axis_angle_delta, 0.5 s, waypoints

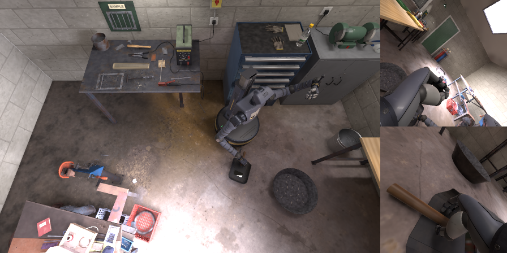R 387 -237 37, 3 -5 -100, 87 49 0, 39, tips 15 20 124, 21 74 126, 4 74 125, -12 74 122, -28 77 109. L 332 315 923, -29 -96 0, -96 29 0, 0, tips 14 -41 124, 21 -51 126, 4 -50 125, -13 -51 122, -28 -53 110. Base. Camera 421 -1047 2280, -33 25 -91, 62 79 -1

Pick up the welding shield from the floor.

right position: 0.0 0.0 -1.1; gripper: 3.3; thumb: 0.0 0.4 0.0; index: 0.0 -0.6 0.0; middle: 0.0 -0.4 0.0; ring: 0.0 -0.4 0.0; little: 0.0 -0.4 0.0
left position: 0.0 0.0 0.0; gripper: 0.0; thumb: 0.0 -0.3 -0.1; index: -0.1 0.3 -0.1; middle: 0.0 0.1 0.0; ring: 0.0 -0.1 0.0; little: 0.0 -0.1 0.0
base: 0.0 0.0 0.0
